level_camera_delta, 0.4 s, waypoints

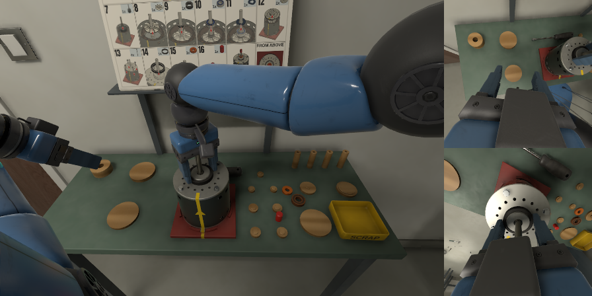R -73 369 363, 0 100 0, 84 0 55, 62. L -322 288 333, 20 82 54, 94 0 -34, 66. Base. Camera 1314, -3 64 77, 100 5 0

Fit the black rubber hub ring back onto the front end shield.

R502501500500500500516 L500500500 B500500500
